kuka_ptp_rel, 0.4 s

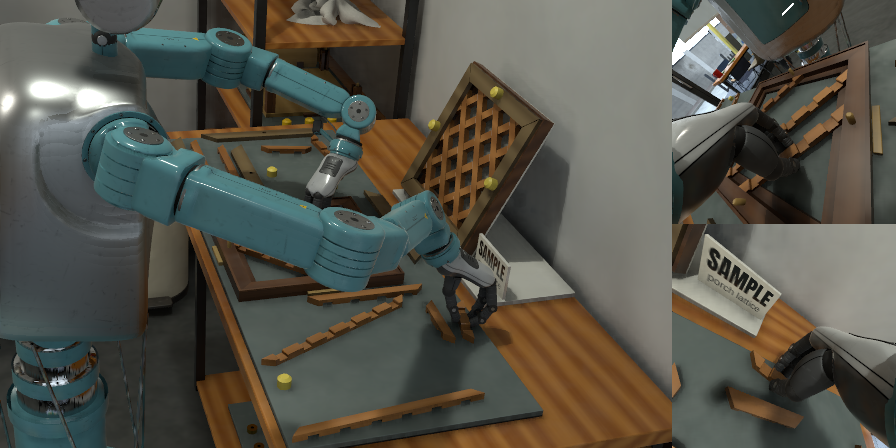R joints 87 41 -93 84 43 -65 79, 645 -266 28, 0 0 -100, 94 -35 0, 11, tips 15 33 124, 22 59 126, 5 60 125. L joints 93 15 -101 54 127 -84 -106, 519 90 35, -2 3 -100, 75 66 0, 20, tips 15 -28 125, 21 -63 126, 4 -63 125. Torso joints 221. Base. Camera -177 -1454 965, 38 79 -48, 92 -39 8

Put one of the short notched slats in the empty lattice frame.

R: PTP_REL {A1 0.94, A2 0.28, A3 -0.33, A4 0.64, A5 0.65, A6 -0.47, A7 -0.03}
R: GRIP(0.0)
L: PTP_REL {A1 0.65, A2 0.70, A3 0.21, A4 1.37, A5 0.12, A6 0.17, A7 0.58}
L: GRIP(25.9)
L: SET_thumb({thumb_x -0.1, thumb_y -1.1, thumb_z 0.0})
L: SET_index({index_x 0.1, index_y -0.2, index_z 0.0})
